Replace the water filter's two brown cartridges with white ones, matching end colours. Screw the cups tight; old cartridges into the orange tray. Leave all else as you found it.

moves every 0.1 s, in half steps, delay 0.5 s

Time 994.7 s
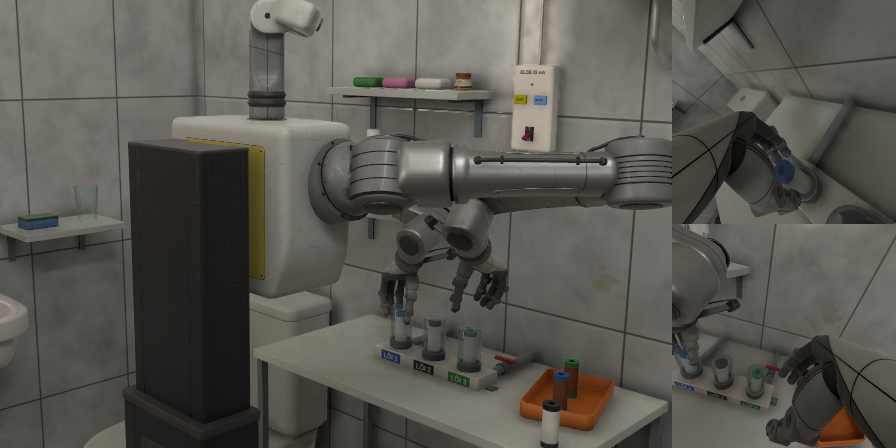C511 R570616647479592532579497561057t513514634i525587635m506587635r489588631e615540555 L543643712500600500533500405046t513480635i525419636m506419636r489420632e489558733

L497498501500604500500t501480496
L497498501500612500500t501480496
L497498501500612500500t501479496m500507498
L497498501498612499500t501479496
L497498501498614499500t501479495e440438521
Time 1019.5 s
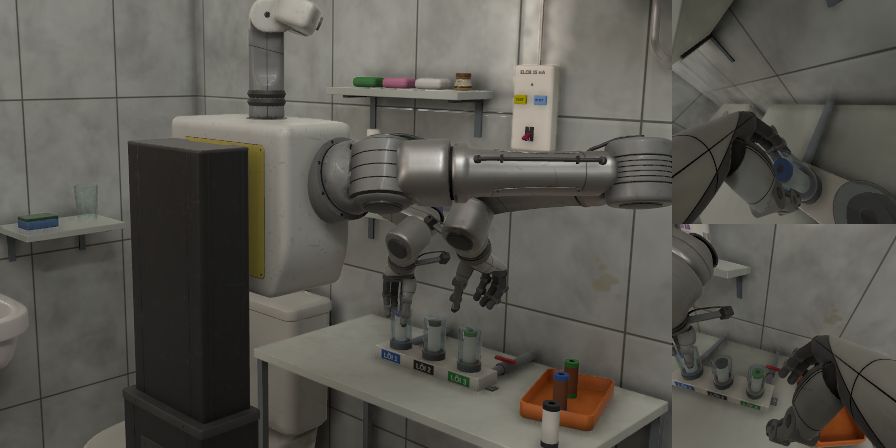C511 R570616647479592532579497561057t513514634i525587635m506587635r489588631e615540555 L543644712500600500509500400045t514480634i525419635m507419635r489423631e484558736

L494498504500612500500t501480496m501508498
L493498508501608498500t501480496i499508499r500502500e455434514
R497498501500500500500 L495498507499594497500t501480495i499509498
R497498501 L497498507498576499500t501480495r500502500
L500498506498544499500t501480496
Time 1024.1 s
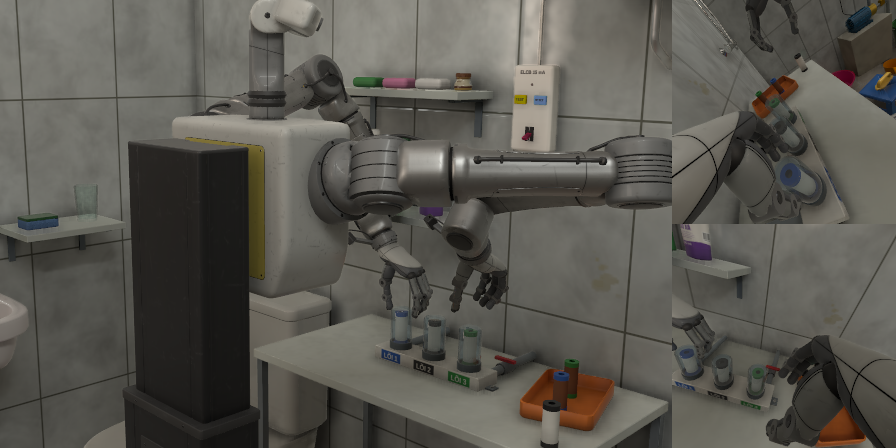C511 R570616647479592532579497561057t513514634i525587635m506587635r489588631e615540555 L543635712500600500422500562065t512489633i524406636m506409635r489412631e489505727

L427474462499476502500i500503501
L443482470500482500500
L463488479498488499500i500503500
L481494488
L493498495499498502500
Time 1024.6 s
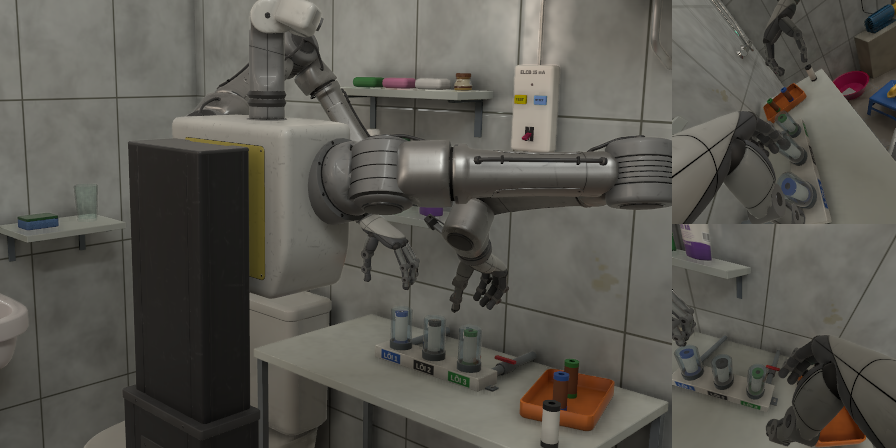C511 R570616647479592532579497561057t513514634i525587635m506587635r489588631e615540555 L531620705500600500413500550087t510499634i525394635m507399636r489399631e474493729

hold
hold
hold
hold
hold
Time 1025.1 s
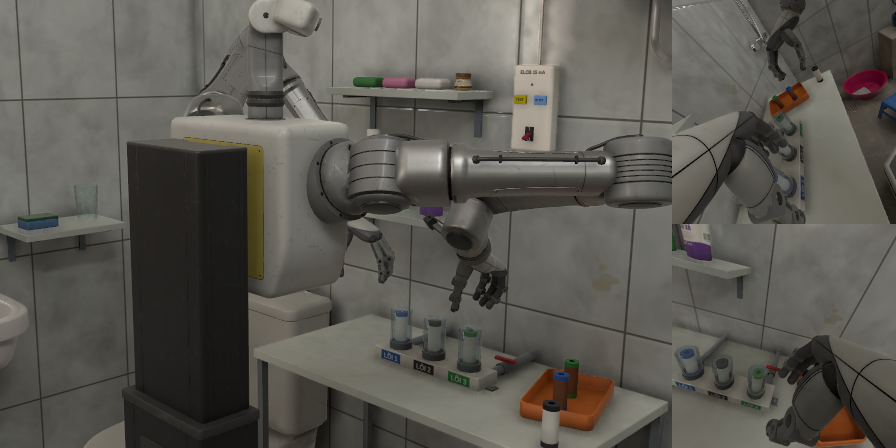C511 R569616647479592532579497561057t513514634i525587635m506587635r489588631e615540555 L518616698501600500407501536085t510500634i525399635m507399635r489398631e455495736

L499500497
hold
hold
L496498498
hold
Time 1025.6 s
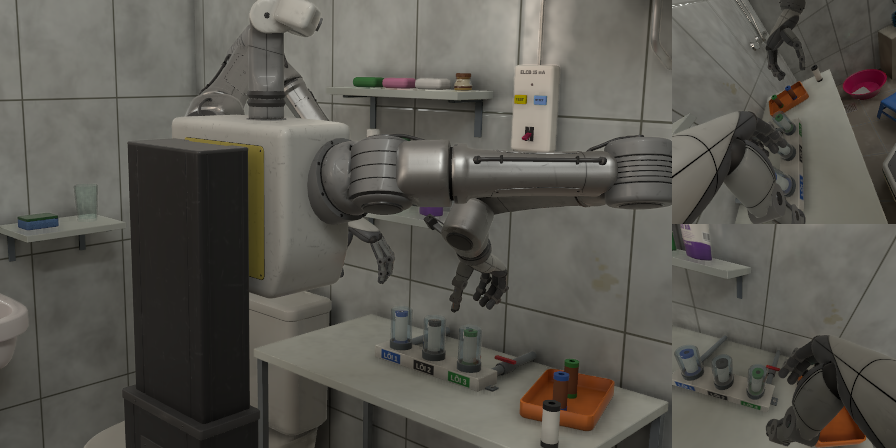C511 R570616647479592532579497561057t513514634i525587635m506587635r489588631e615540555 L518616698500600500407500536085t510500634i525399635m507399635r489398631e456494735

hold
hold
hold
hold
hold
hold
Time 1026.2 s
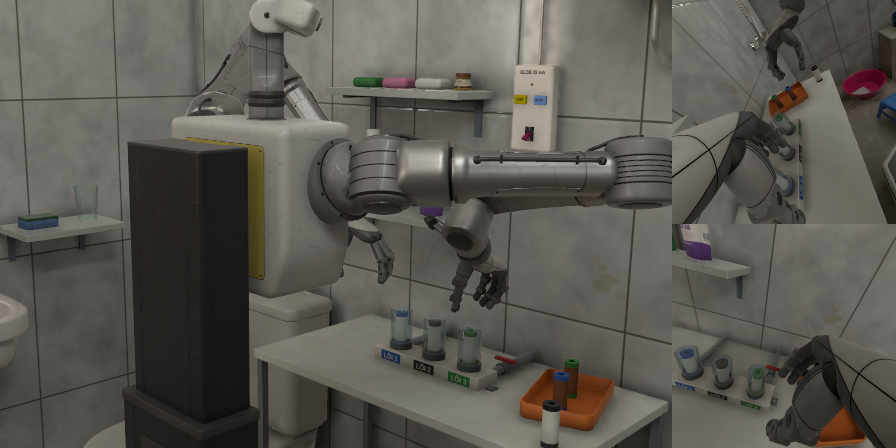C511 R570616647479592532579497561057t513514634i525587635m506587635r489588631e615540555 L518616698500600500407500536085t510500634i525399635m507399635r489398631e456495736

hold
hold
hold
hold
hold
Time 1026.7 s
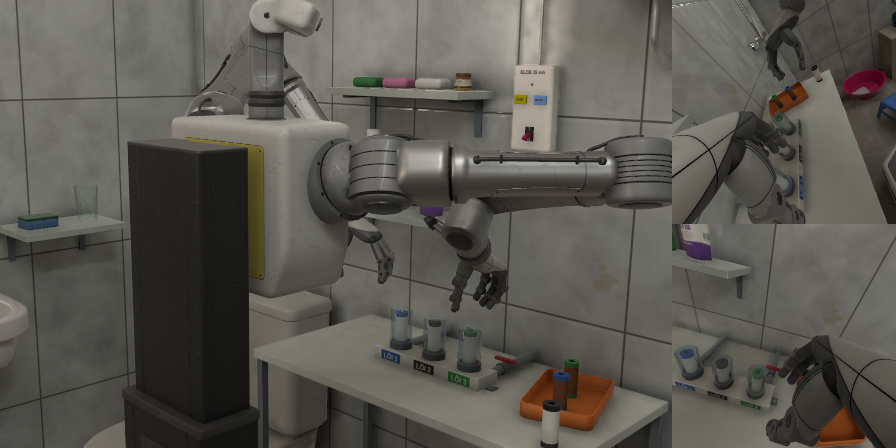C511 R570616647479592532579497561057t513514634i525587635m506587635r489588631e615540555 L518616698500600500407500536085t510500634i525399635m507399635r489398631e456495736

hold
hold
hold
hold
hold
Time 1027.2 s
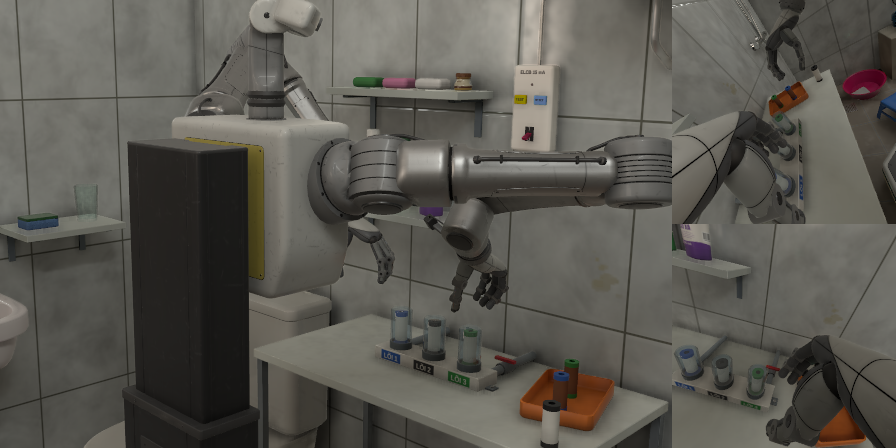C511 R570616647479592532579497561057t513514634i525587635m506587635r489588631e615540555 L518616698500600500407500536085t510500634i525399635m507399635r489398631e456495736

done
